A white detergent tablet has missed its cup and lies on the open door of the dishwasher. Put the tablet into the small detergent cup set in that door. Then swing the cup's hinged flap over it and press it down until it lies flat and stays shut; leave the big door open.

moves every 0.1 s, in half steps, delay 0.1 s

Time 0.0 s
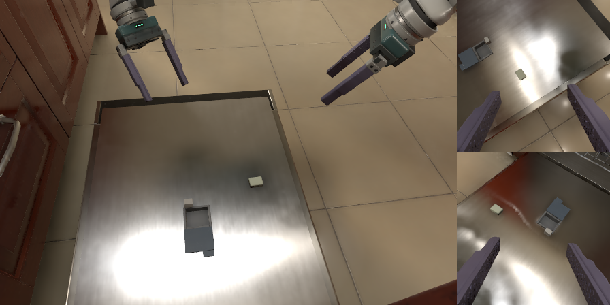C553 R473604375542573446423496436080e479557453 L552589364453588512533504594080e619549394

hold
R500504500 L500504500
R500514500e500514500 L500514500e500514500
R500526500e500528500 L500528500e500528500
R500540500e500542500 L500540500e500542500
R500550500e502546500 L500550500e500546502
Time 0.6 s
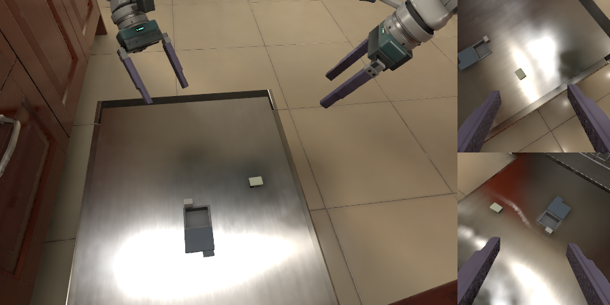C553 R473607375542573446423496436080e479560453 L552592364453588512533504594080e619551395

R500556500e502548498 L500556500e500550502
R500554500e502548500 L500554500e500548502
R500550500e500546500 L500548500e500548502
R500546500e500546500 L500546500e500546500
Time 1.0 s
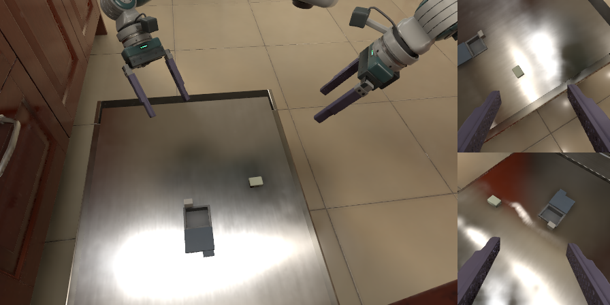C553 R473619375542572446423496436080e479572453 L552603364453588512533504594080e619563395

R500544500e500544500 L500544500e500546500
R500546500e500546500 L500546500e500546500
R500544500e500544500 L500544500e500546500
R500542500e500544500 L500542500e500544500
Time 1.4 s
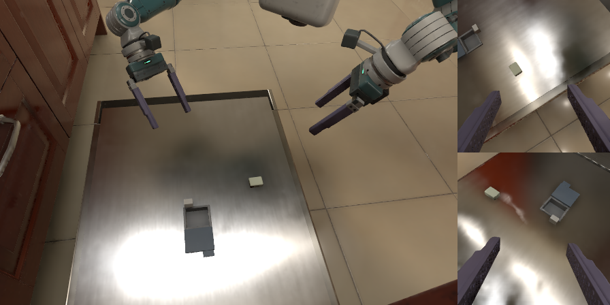C553 R473627375542573446423496436080e479578453 L552611364453588512533504594080e619570395

R500542500e500544500 L500544500e500544500
R500544500e500544500 L500542500e500544500
R500544500e500544500 L500544500e500544500
R500542500e498544500 L500542500e502542500
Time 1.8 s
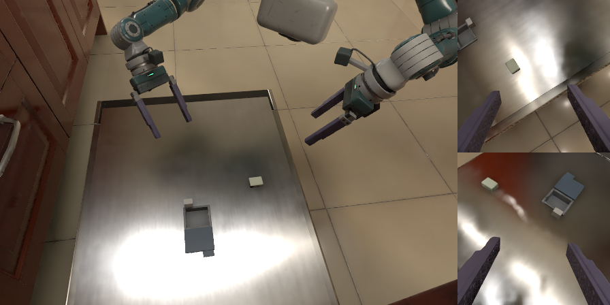C553 R473635375542573446423496436080e479587453 L552620364453588512533504594080e619579395

R500534500e498542502 L500536500e501540496
R498522500e496532503 L500522500e501530496
hold
R500502500
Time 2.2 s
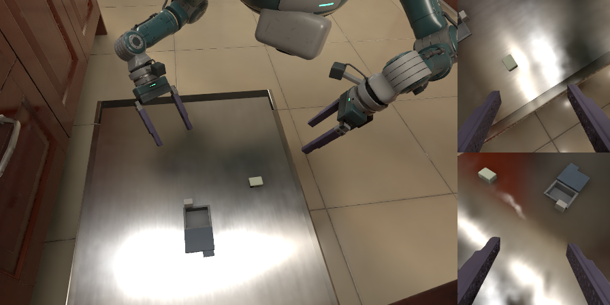C553 R473642375542573446423496436080e479595453 L552627364453588512533504594080e619587395

hold
hold
hold
R515502493502492502500
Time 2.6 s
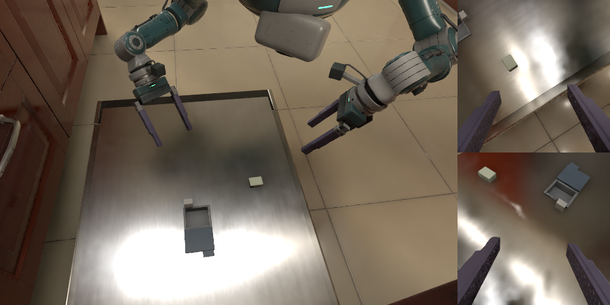C553 R473642375542573446424496436080e479595453 L552627364453588512533504594080e619587394

R530504487502484502500
R547506476505474503500
R556508472506468501500
R564508469506462501500
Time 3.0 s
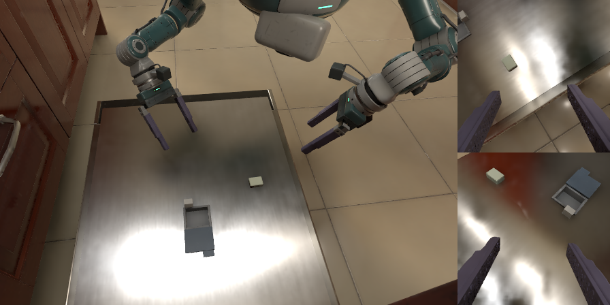C553 R478643373546574451430497429080e477597451 L552627365453588512533504594080e619587394

R566510469504460501500
R564510469504460501500
R566508469504462499472
R566506469504462497500
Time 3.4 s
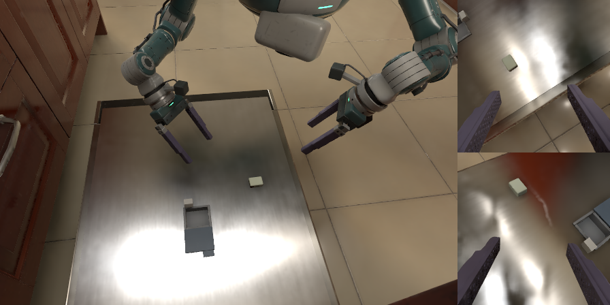C553 R490645367556576468451499413080e471601440 L552627365453588512533504594080e619587394

R566508469503462495500
R564508469503462495500
R564508469501462494500
R564510471501462492500
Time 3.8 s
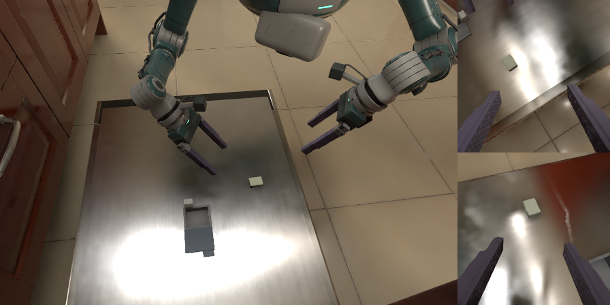C553 R503647360564575486475502403068e468605424 L552627364453588512533505594080e619587395

R563516475500462490500
R558528482500464490500
R549538490500466490500
R534538498501474492500
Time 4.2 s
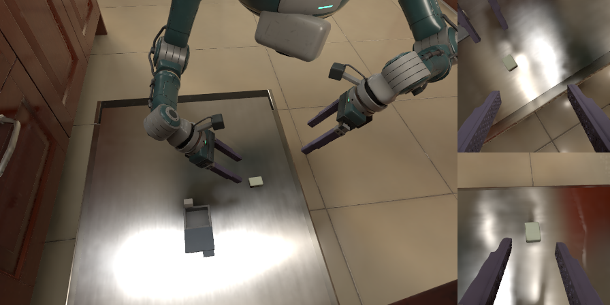C553 R515650355570571504501504400052e471606409 L552627364453588512533505594080e619587394

R521530503499482494500
R509516505500490498500
hold
R498502500
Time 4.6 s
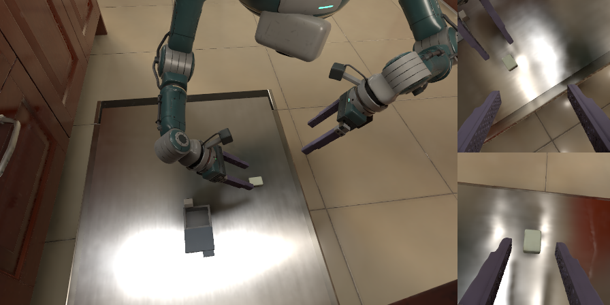C553 R520656355572568514516503401052e474605401 L552627364453588512533504594080e619587394

hold
hold
hold
R511514502500502500495
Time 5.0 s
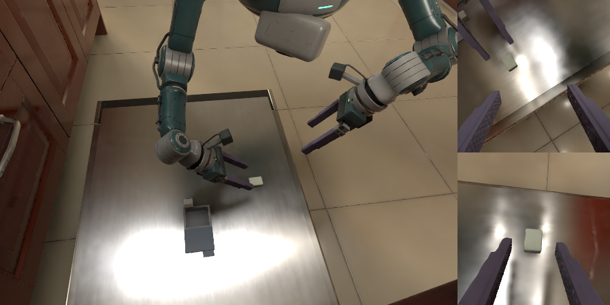C553 R520656355572568514516504401052e474605401 L552627364453588512533504594080e619587394

R523528504
R530536507
R527532506
R517522503
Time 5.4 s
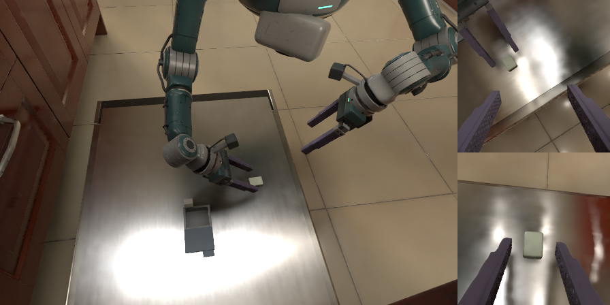C553 R524661356572568514516504401049e476606401 L552627365453588512533504594080e619587394

R506510501500500500495
hold
R498498500500500500495
hold
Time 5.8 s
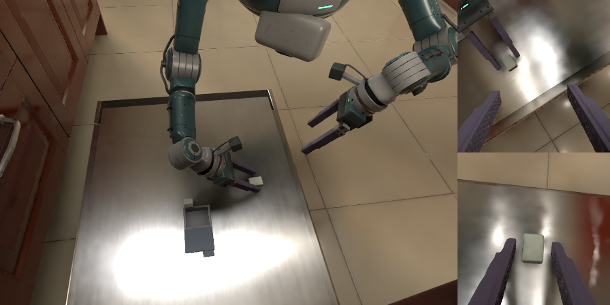C553 R526663356572568514516504401038e478606401 L552627364453588512533504594080e619587394

R500500500500500500495
hold
R500500500500500500495
hold
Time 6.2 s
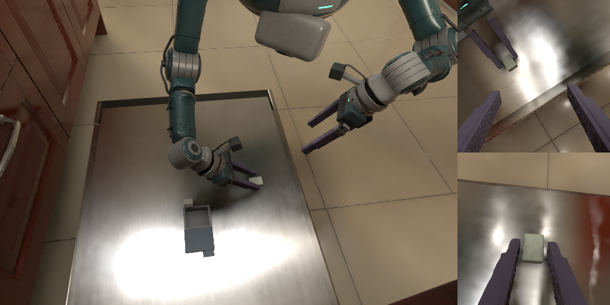C553 R526663356572568514516504401028e478606401 L552627365453588512533504594080e619587394

R500500500500500500495
hold
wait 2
R495486497500506502495
R488474492501512506500
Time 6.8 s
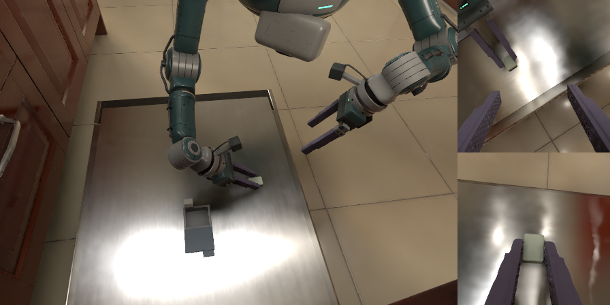C553 R526663356572568514516504401025e478606401 L552627365453588512533504594080e619587394

R482468487502522510500
R477470484502530512500
R472476480502538512500 L500500500
R468482477502540512500
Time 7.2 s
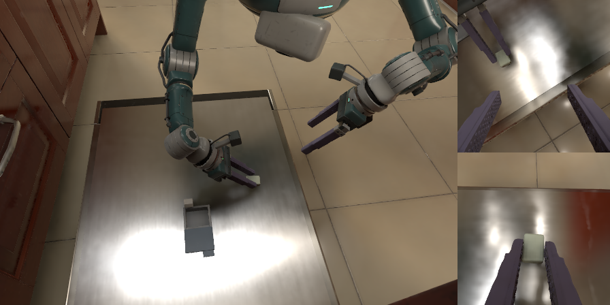C553 R523658354569572505502505400025e476607406 L552627364453588512533504594080e619587394

R465490475500540510500
R465496473500540510500
R463502474499540508500
R463502474499540506500
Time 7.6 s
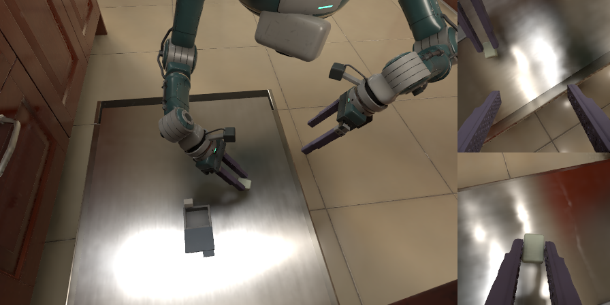C553 R516655349563577487475505403025e475607412 L552627364453588512533504594080e619587394

R461502474499540506500
R463502474499540504500
R463502474496542503500
R461502474496542503500
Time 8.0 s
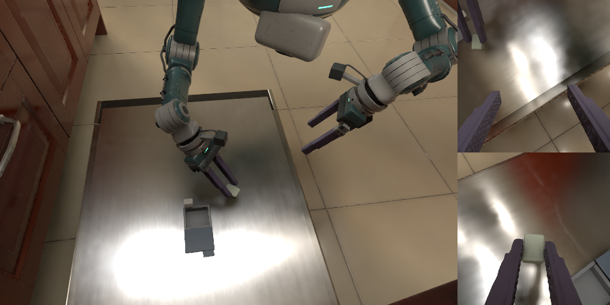C553 R508655344554579471449503414025e477608417 L552627365453588512533504594080e619587394

R461502474496540503500
R461502476496540501500
R461500474494540499500
R461500474491540497500
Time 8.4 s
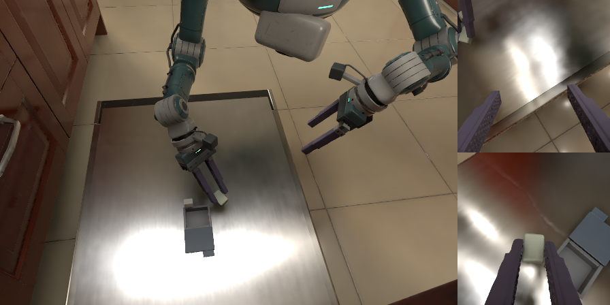C553 R501656339543579456427501431025e480608421 L552627364453588512533504594080e619587394

R461502474491540497500
R461504476491540495500
R466508477491538495500
R468512481491536495500
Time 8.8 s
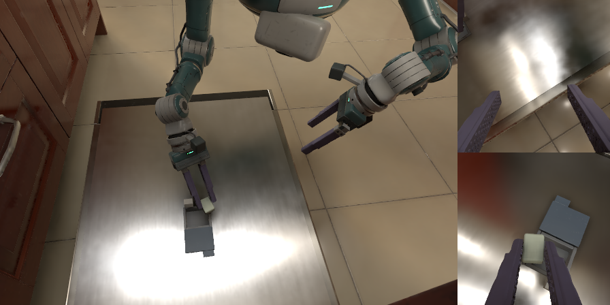C553 R493656334530575441412499453025e486609424 L552627365453588512533504594080e619587394

R475514486491530495500
R484512491493520497500
R493508495496510499500
hold
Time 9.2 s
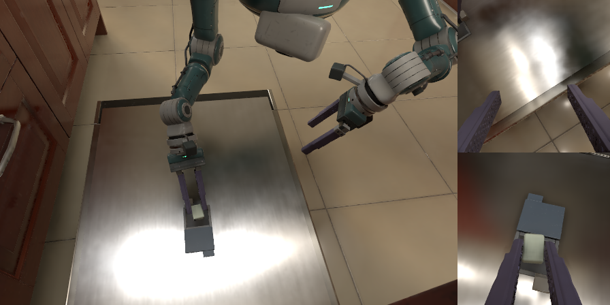C553 R488659331520571432404500472025e492609425 L552627364453588512533504594080e619587394

R498500500500502500500
hold
hold
hold
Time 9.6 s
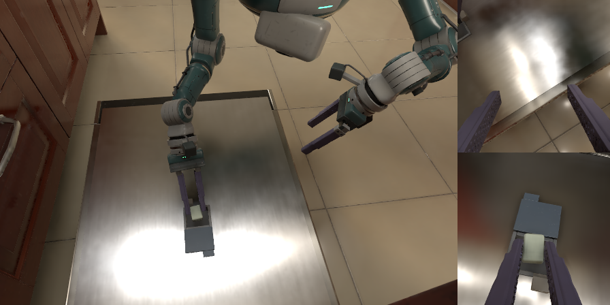C553 R488659331518570431403500474025e492609425 L552627364453588512533504594080e619587394

R502512498
R503524495
R503530495
R502528500
R500526502
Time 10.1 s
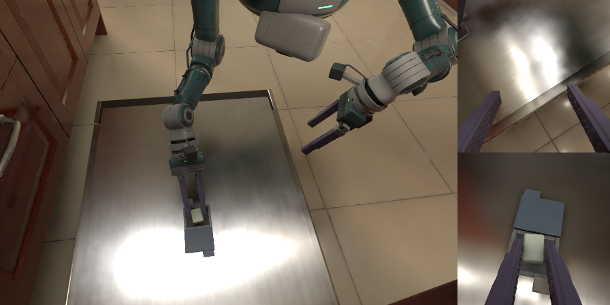C553 R488663330518570431403500474025e492609424 L552627364453588512533504594080e619587394

R500524500500500500510
R500516500500500500506
hold
hold
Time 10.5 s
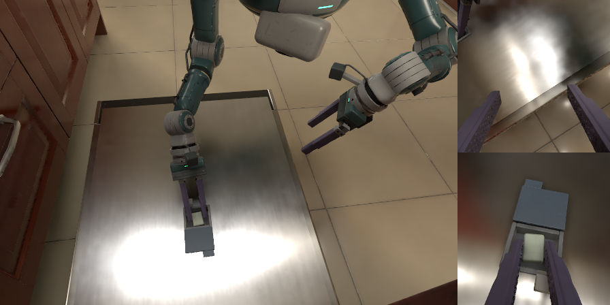C553 R488667331518570431403500474026e492609423 L552627365453588512533504594080e619587394

hold
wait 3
R500476500
R500452498
R500446488505496493500
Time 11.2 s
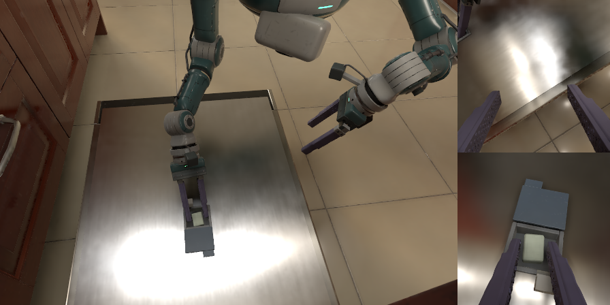C553 R488666331518570431403500474031e492609423 L552627364453588512533504594080e619587394

R502458477510492486540
R504472461517486479540
R504482451520484474540
R503486447524482472540
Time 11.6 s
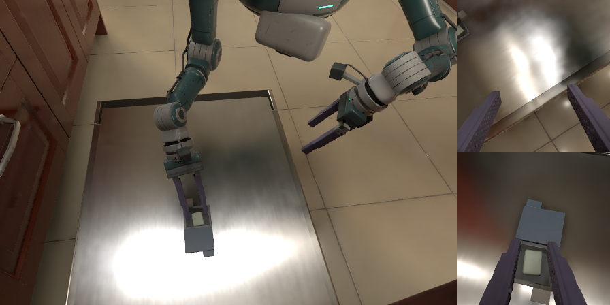C553 R489657327527573437405509470031e489609418 L552627365453588512533504594080e619587394

R505490448524482472540
R506498450520484474534
R506508450518488477500
R503520459513490484500
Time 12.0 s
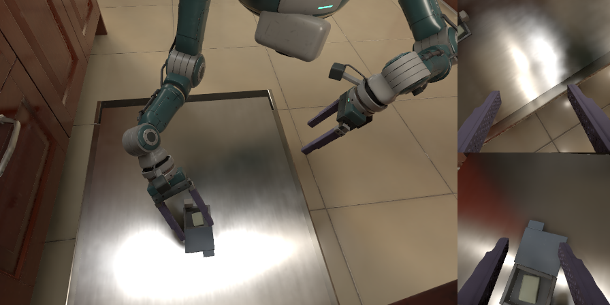C553 R489656316548574452413532462064e479605397 L552627364453588512533505594080e619587395

R502532473509494490500
R502532489
R502522498
hold
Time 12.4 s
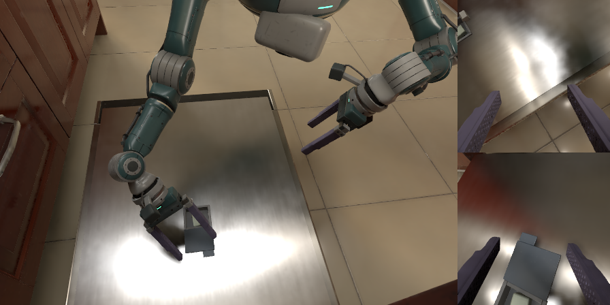C553 R490661310556572459418542460080e475596382 L552627364453588512533505594080e619587395

hold
hold
R507502503502500500500
R514502508
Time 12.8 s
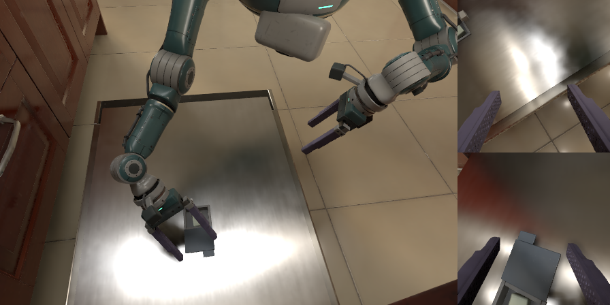C553 R490661310556572459418541460080e475596382 L552627365453588512533504594080e619587394

R514496508
R507488507
R503482508
R504478513
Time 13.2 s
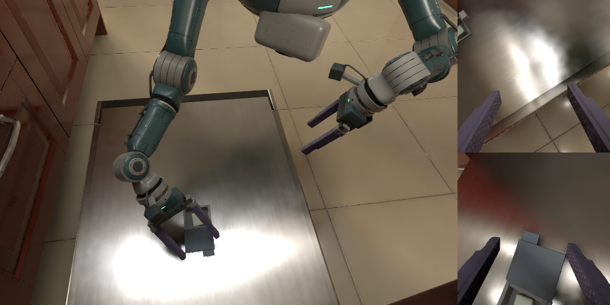C553 R491660311556573460418541461080e477598384 L552627364453588512533504594080e619587394

R504472522
R504468534
R504468546
R503472556502500500500e496526560
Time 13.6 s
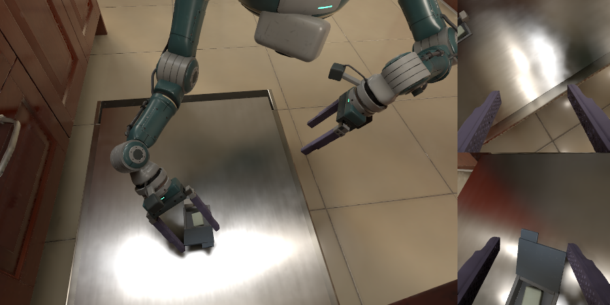C553 R491655314556573460418541461080e477602390 L552627364453588512533505594080e619587394

R505482564
R506492570
R504502570
R501512567500500498500
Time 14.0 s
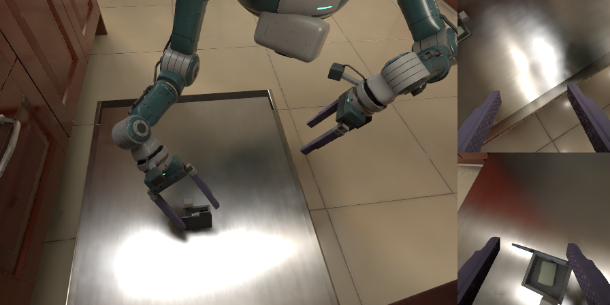C553 R491650326555573460417541461080e477607402 L552627364453588512533504594080e619587394

R500524549
R501534530
R500534514
R501528506
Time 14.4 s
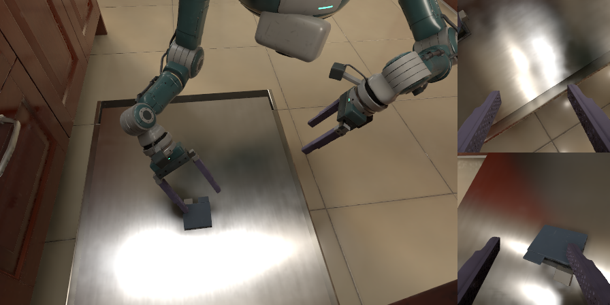C553 R492654336556573460418542461080e479608412 L552627365453588512533504594080e619587394

R500520500
R500516500
R500510500
hold
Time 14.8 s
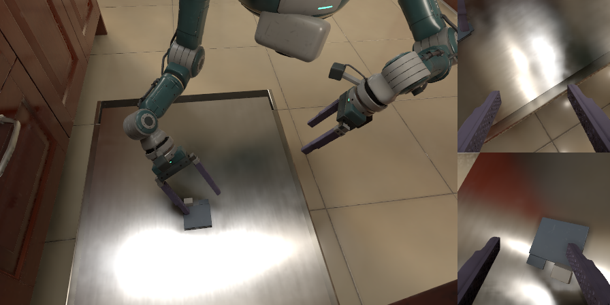C553 R492659337556573460418542461080e479608412 L552627365453588512533504594080e619587394

hold
hold
R500482500
R497460507
R488438524
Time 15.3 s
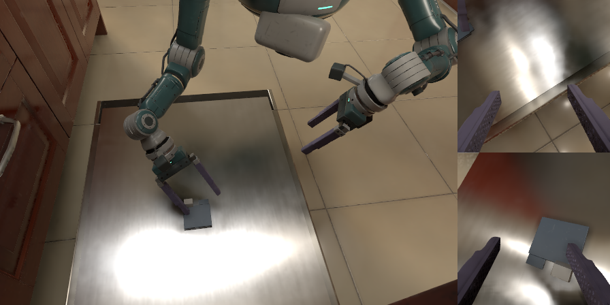C553 R492658337556573460418541461080e479609413 L552627364453588512533504594080e619587394

R477432544
R472430560
R470432564
R475440557
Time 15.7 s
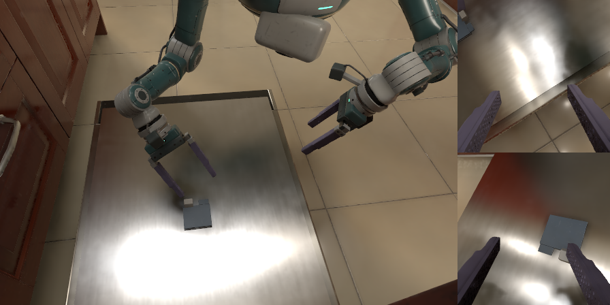C553 R488645344555573460417541462080e477608419 L552627364453588512533504594080e619587394

R481454544
R490474524
R495490509
hold
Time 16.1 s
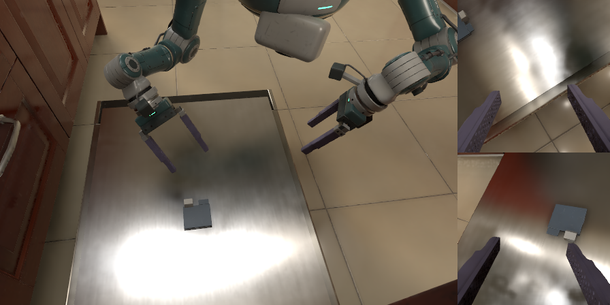C553 R484636353555573460417541462080e475607426 L552627365453588512533504594080e619587394

hold
hold
hold
hold
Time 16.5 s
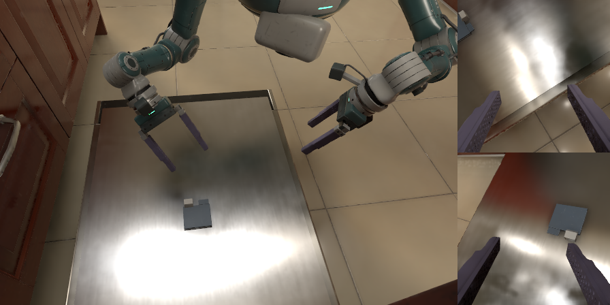C553 R484636354556573460418542461080e474607426 L552627364453588512533504594080e619587394

hold
hold
hold
hold
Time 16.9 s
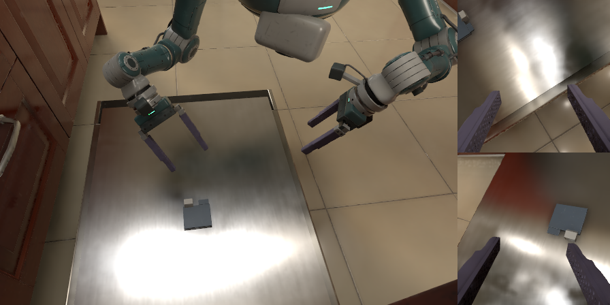C553 R484636354556573460418542461080e474607426 L552627364453588512533504594080e619587394

done
